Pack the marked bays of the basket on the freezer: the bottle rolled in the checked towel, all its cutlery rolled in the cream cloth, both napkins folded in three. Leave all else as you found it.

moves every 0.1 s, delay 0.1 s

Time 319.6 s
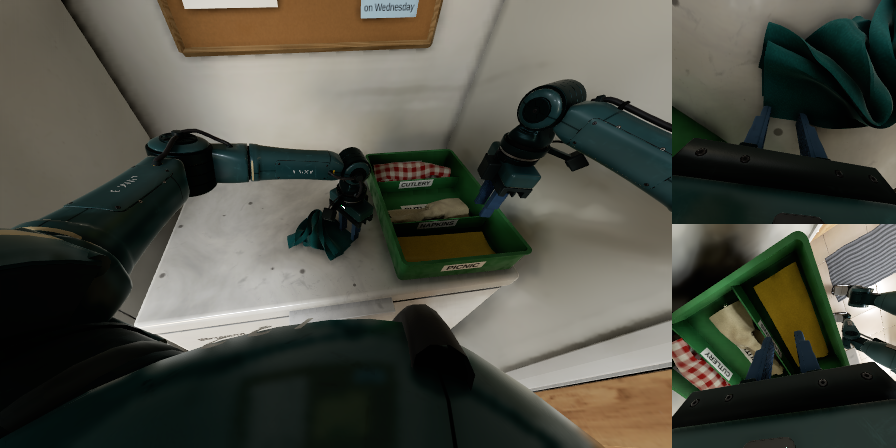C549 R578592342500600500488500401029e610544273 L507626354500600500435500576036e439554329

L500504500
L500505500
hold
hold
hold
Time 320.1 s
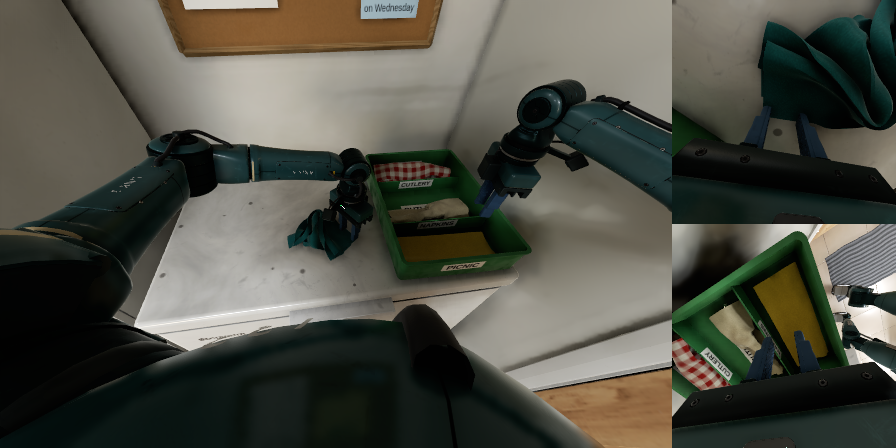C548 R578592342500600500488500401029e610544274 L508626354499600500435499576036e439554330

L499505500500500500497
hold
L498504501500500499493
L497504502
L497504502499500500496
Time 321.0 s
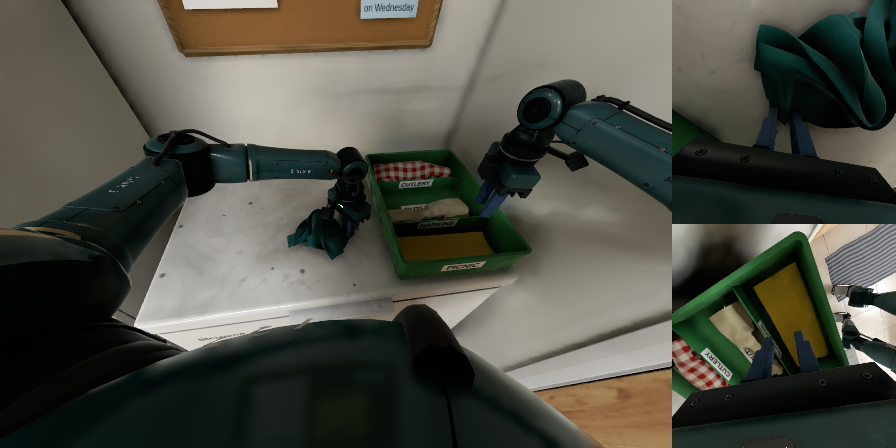C548 R578592342500600500488500401029e610544274 L506626356500600500435500576015e438554329

L497504502
L497505502499500500496
L497504502
L497504502500500500495
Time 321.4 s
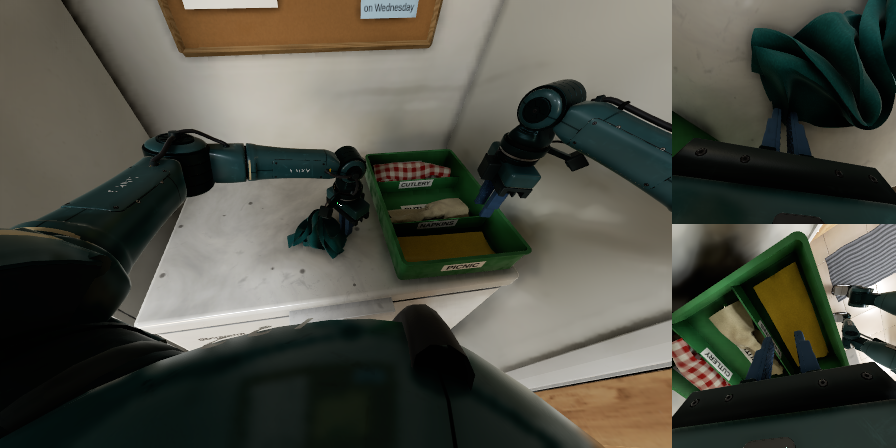C548 R578592342500600500488500401029e610544274 L506626356500600500435500576010e438554329

L496504503500500501495
L497505502
hold
L499504501500500500500
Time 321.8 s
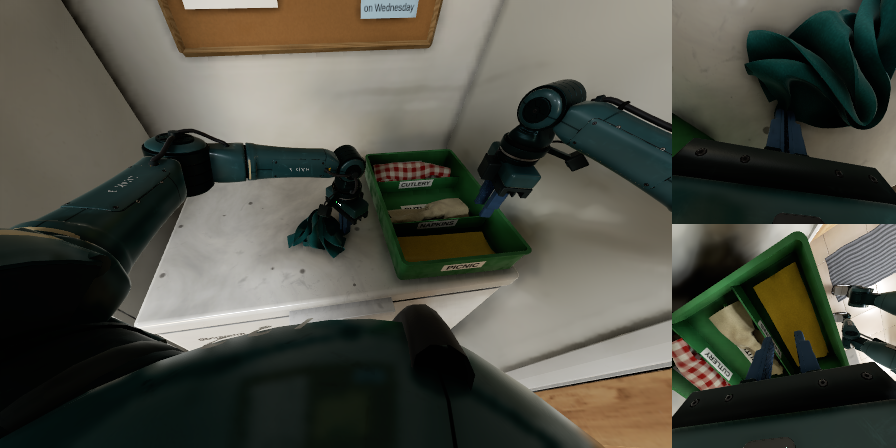C548 R578592342500600500488500401029e610544274 L505626357500600500436500576002e438554329

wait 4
L499496500500496500500
L499488500500492500500
L500481501500491500500
L501480501500491500500
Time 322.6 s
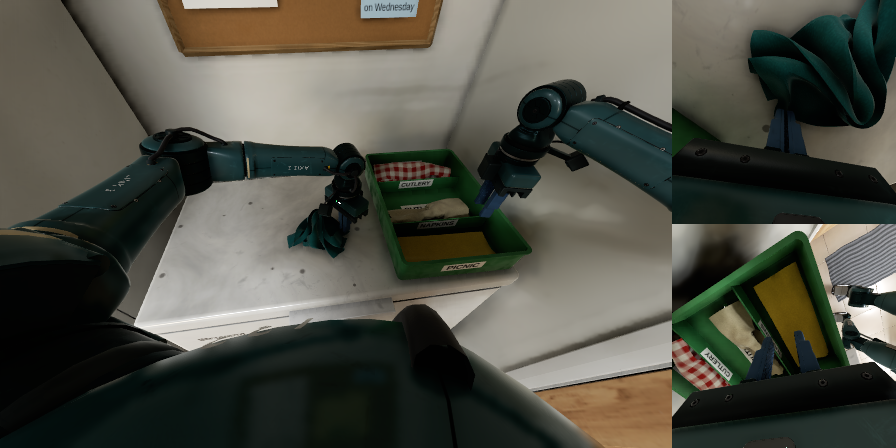C549 R578592342500600500488500401029e610544273 L505623357500600500430500572002e437552329

L501482500500489500500
L501485500500487500500
L501486500500484500500
L501486500500483500500
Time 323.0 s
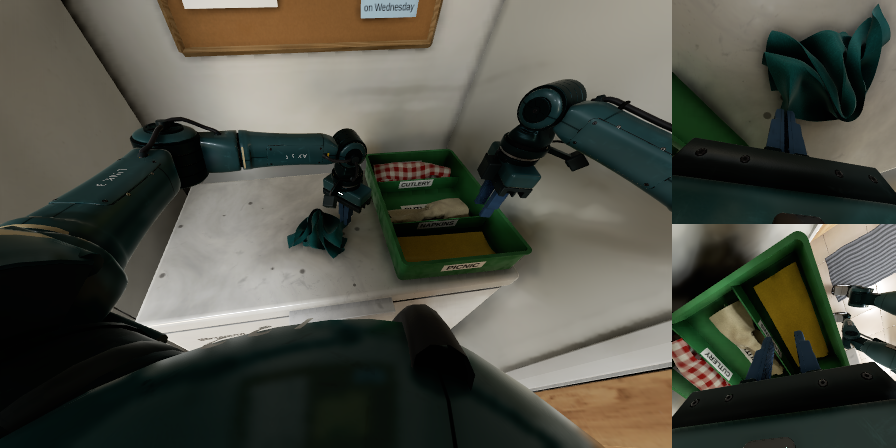C549 R578592342500600500488500401029e610544273 L505615357500600500419500559002e436549330

L501486500500482500500
L501487500499481500500
L501488500499481500500
L501488500500481500500
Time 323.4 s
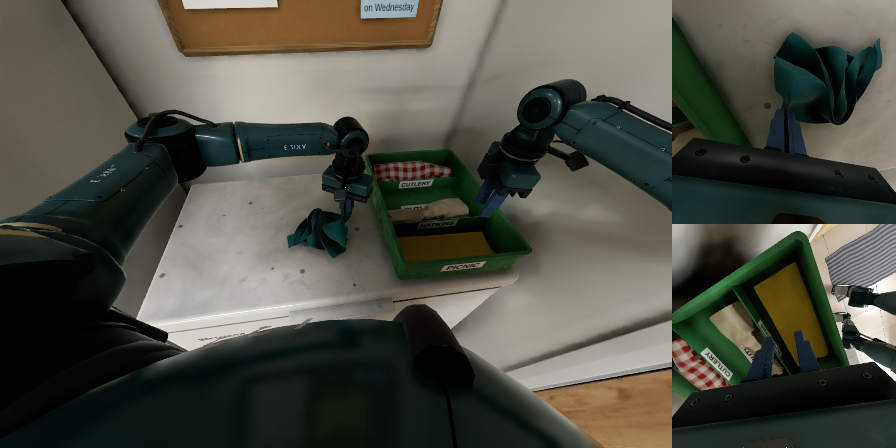C549 R578592342500600500488500401029e610544273 L506610357500600500406500535002e436547330

L500489500500482500500
L500489500500482501500
L501490500500481501500
L501491499500481500500
